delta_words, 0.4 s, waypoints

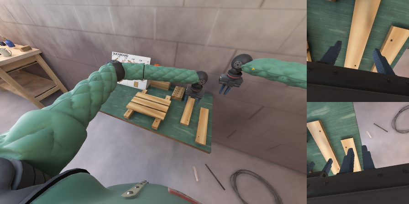R 471 457 533, 0 100 0, 92 0 -39, 19. L 280 554 536, -1 100 0, 91 1 -42, 73. Base. Head 11 45. Camera 646, 0 72 70, 100 1 0

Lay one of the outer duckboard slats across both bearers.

R right 0 L right 1 down 75 tipaway 0 B500500500 E500500
